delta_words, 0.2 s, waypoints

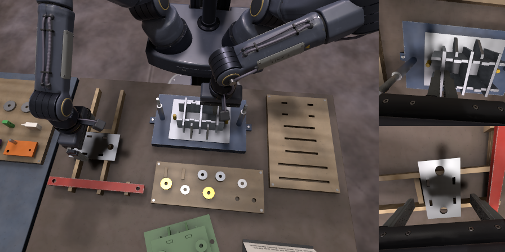R -321 732 279, 0 100 0, -9 0 -100, 108. L 77 710 364, 0 100 0, -100 0 9, 6. Base. Camera 801, -1 91 40, 100 2 0

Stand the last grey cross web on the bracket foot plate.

R right 1 L down 21 close 6 B501501500
